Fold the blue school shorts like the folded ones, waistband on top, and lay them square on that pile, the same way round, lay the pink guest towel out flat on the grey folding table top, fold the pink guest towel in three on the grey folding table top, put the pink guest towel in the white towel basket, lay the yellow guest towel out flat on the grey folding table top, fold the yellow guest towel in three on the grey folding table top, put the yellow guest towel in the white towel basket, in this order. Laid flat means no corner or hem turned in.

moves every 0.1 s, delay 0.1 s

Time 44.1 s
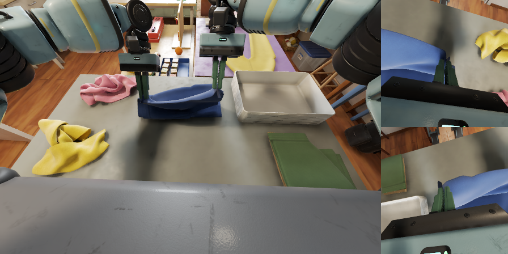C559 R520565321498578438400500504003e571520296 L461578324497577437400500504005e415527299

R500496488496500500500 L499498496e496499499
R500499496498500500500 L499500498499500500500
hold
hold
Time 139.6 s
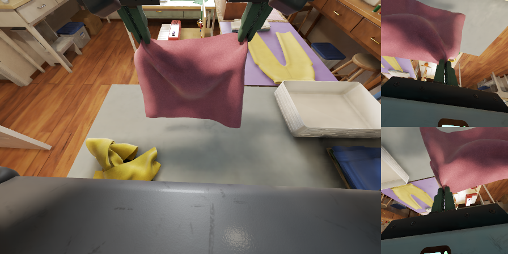C559 R527531320501590543400501502004e598496279 L476532321500591542400500502004e401504289

B480464500
B481464500
B482467500
B483470500
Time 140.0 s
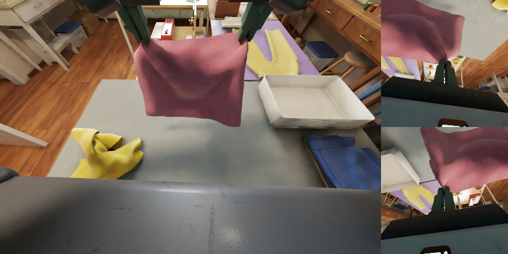C559 R527531320501590543400501502004e598496279 L476531321500591542400500502004e401504289

B485474500
B487477500
B490482500
B493487500
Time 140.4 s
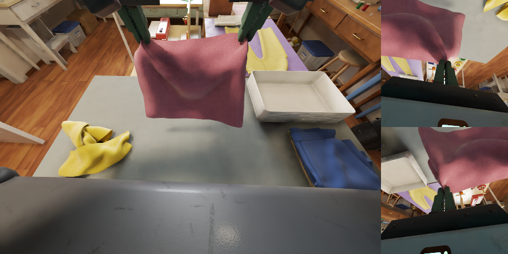C559 R527531320501590543400501502004e599496278 L476531321500591542400499502004e401504289

B496492500
hold
hold
hold
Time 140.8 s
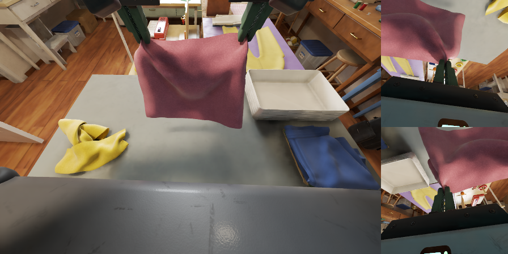C559 R527531320501590543400501502004e600496278 L476531321500591542400499502004e403504288

R500500502 L500500502
R501500514 L501500514
R501502527 L500501527
R500504534 L500503534
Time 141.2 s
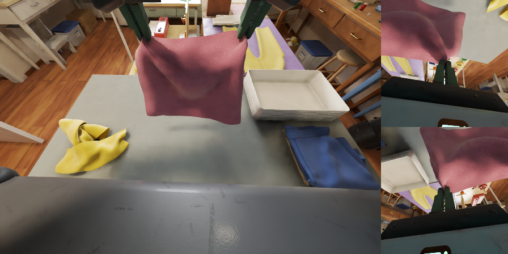C559 R527531324501590543400501502004e599496278 L476531325500591542400500502004e403504289

R500505536 L500504536
R501506534 L500505534
R501508533 L500507532e507505505
R501510531 L500509531502499500500e507506505
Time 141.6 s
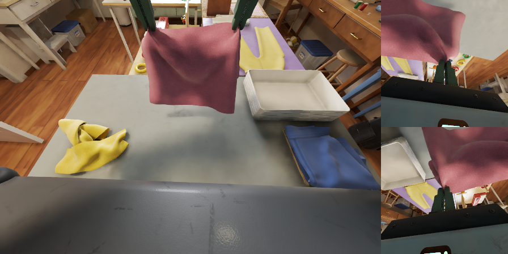C559 R527533339501591542400501502004e595500282 L476534340500591541400500502004e407507291

R500513528500500500500 L500512529e507506505
R500519524498500501500 L500518525500500499500
R500524520497499500500 L500523520498500499500
R500531514496499500500 L500531513496499500500
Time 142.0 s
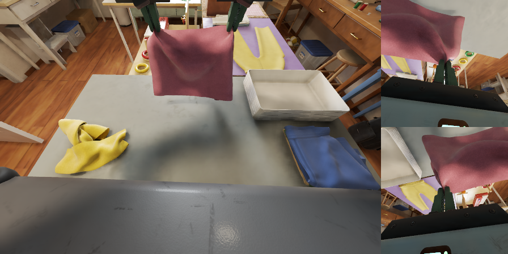C559 R527540351501592540400500502004e591504287 L476540352501591541400500502004e410510294

R500537505495499500500e499514506 L501536505495499500500
R500538491494500500500 L501536492494500500500
R500535479494500500500 L499533480494500500500
R500533471494499500500 L499529472494500500500
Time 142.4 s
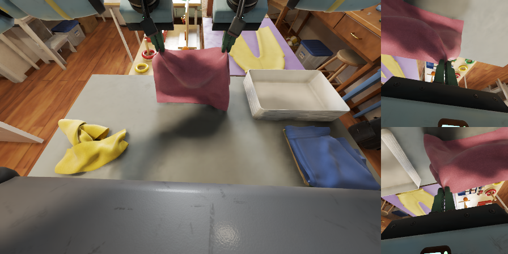C559 R527556350501594533400500502004e590510289 L477555351501594534400500502004e410518296

R499532467494499501500 L499526469493499500500e490508498
R499531467493500501500 L500524471493499500500
R499531469492500500500 L500521475494500500500
R499529471492500500500 L500520477494500500500
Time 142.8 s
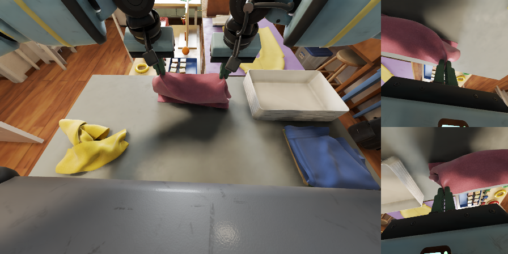C559 R527570337500597524400500502004e596516289 L476566340501597525400500501004e406523296

R498528471493499500500 L500518478494499500500
R498526472493499500500 L500516479495499500500
R498526472493500500500 L501515480496500500500
R497524473493500500500 L501514482496500500500
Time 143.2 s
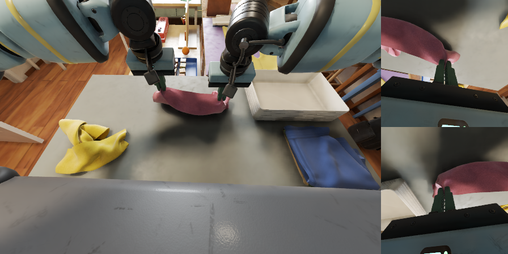C559 R526582324500599514400500502004e598522289 L476574330500598518400500501004e404527295

R497522474494499500500 L500513482495500500500
R497520475494499500500e500506501 L500510483496500500500
R497519476494500500500 L501508485496499500500e497501499
R497516478495500500500 L501507486496499500500
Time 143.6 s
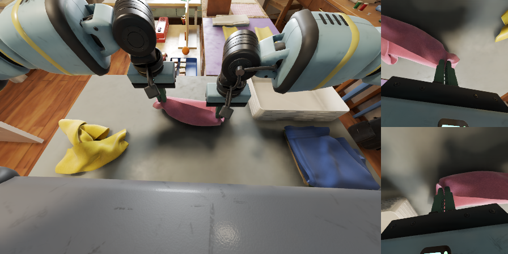C559 R525591313501600505400500502004e599526290 L477579323500599512400500502004e402530295

R497514481496499501500 L501505488497500500500
R498508489 L500503493498500500500
R500503496499500500500
hold
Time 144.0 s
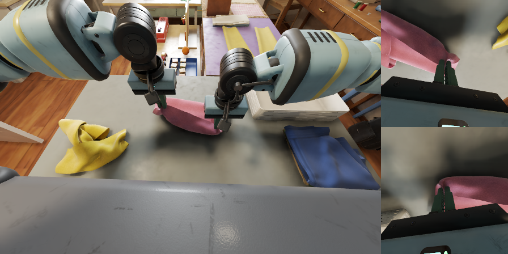C559 R524596307500600500400500501004e599529290 L477581319500600509400500502004e402531295

R500500500
hold
R500500500500500500526
hold
hold
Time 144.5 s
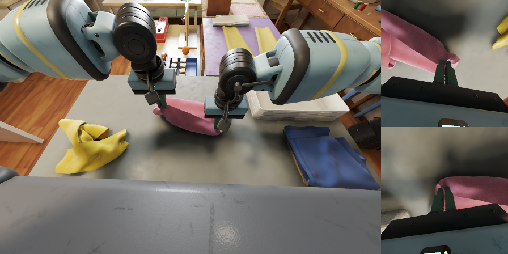C559 R524596307500600500400500502012e599529290 L477581319500600509400500502004e402531295

hold
hold
hold
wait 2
R501486501500502500496
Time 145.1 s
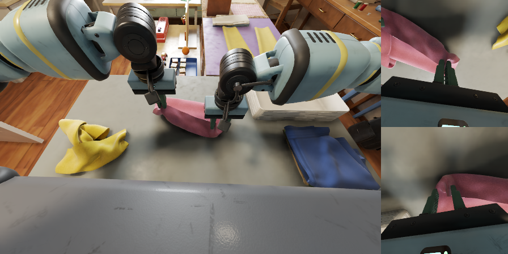C559 R524596307500600500400500502030e599529290 L477581319500600509400500502004e402531295

R501473502500504500500
R501468502500505500500
R501472502500505500500
R501480504499508498500
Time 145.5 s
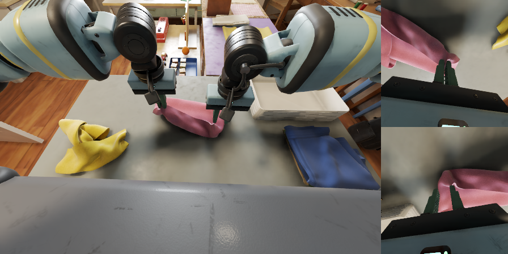C559 R525585307500600500400500508026e600525289 L477581319500600509400500502004e402531295

R500489506498511497500
R499493508498513495500 L500500500
R499494511498514494500
R499495513497515494500e483491505
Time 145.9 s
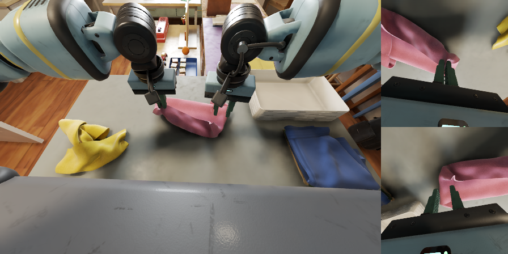C559 R525580310505600497403506524026e597521290 L477581319500600509400500502004e402531295

R499496515497515494500
R499497516497516494500
R498497516497516494500
R498498517497516493500
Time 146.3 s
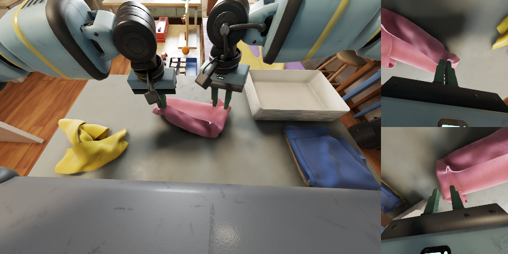C559 R524578317513599490413516546026e589518292 L477581319500600509400500502004e402530295

R498498517497516493500
R498499516498516494500
R498499514497517494500
R497501512495516494500
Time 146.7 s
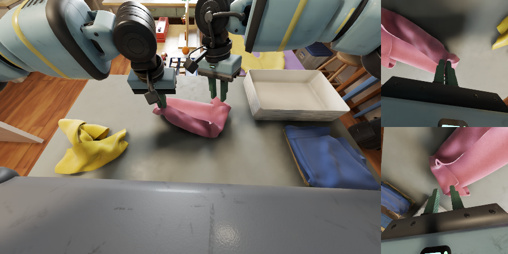C559 R523578324519596482428526565026e581519294 L477581319500600509400500502004e402530295

R497502510494515495500
R497504510493515496500
R496505509493515496500
R496508508493514496500
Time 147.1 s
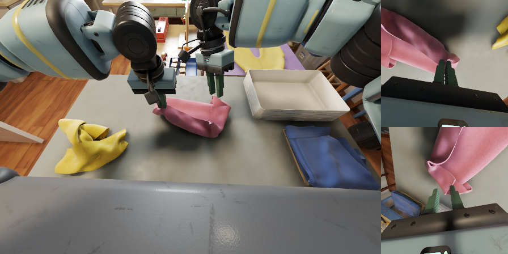C559 R522579328520592467448538576026e571522297 L477581319500600509400500502004e402530295

R496509508494513496500e478508502
R496510507494513497500e476505502
R495509506494513497500
R495510506495512497500
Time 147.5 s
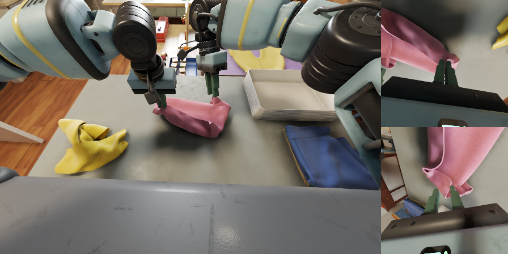C559 R520583332516587454466548581026e562526298 L477581319500600509400500502004e402530295

R496511505495511497500
R496509504495510497500
R497508503496508498500
R498505502498505499500
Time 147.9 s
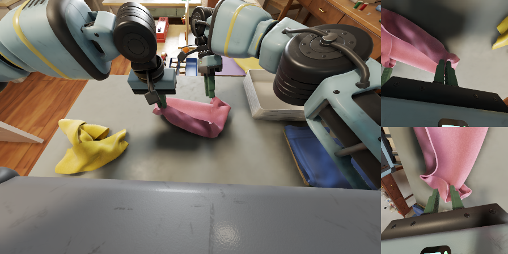C559 R518587334512583445481556581026e552533298 L477581319500600509400500502004e402530295

hold
hold
R501502499
R503504498
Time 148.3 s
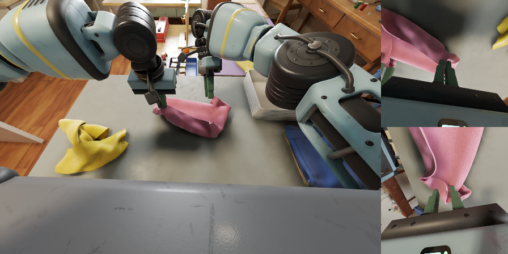C559 R518588334511582444484557581026e549535297 L477581319500600509400500502004e402530295

R504506497
R505507497
R504507497
R504506497
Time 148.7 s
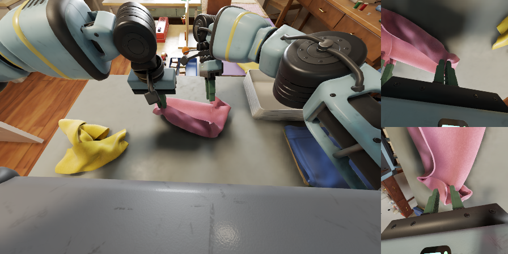C559 R520590333511582444484557581026e553535298 L477581319500600509400500502004e402530295

R504506497
R504505497
hold
R500501500
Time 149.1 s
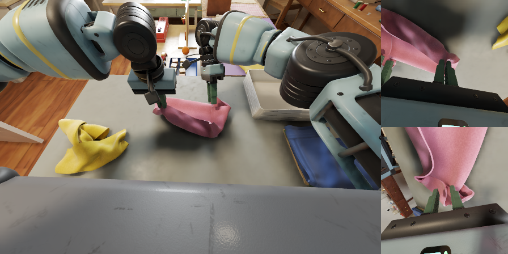C559 R521593331511582444484557581026e557536298 L477581319500600509400500502004e402530295

hold
hold
R501502498
R501504497
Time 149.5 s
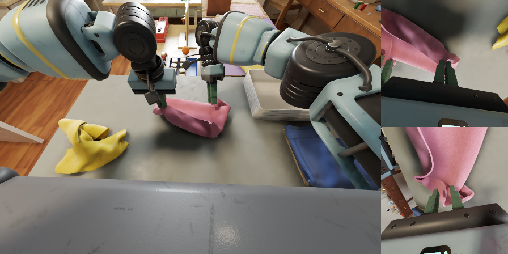C559 R521593331511582444484557581026e557536298 L477581319500600509400500502004e402530295

R502506496
R502507495
R502507495
R502506496
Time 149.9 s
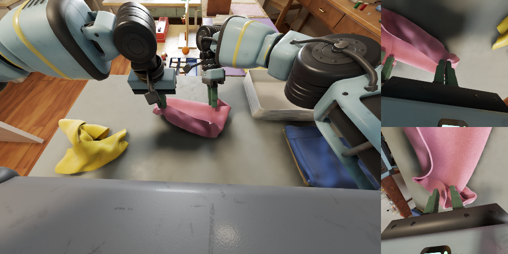C559 R522596329511582444484557581026e560536298 L477581319500600509400500502004e402530295

R503505496
R502505496
hold
hold
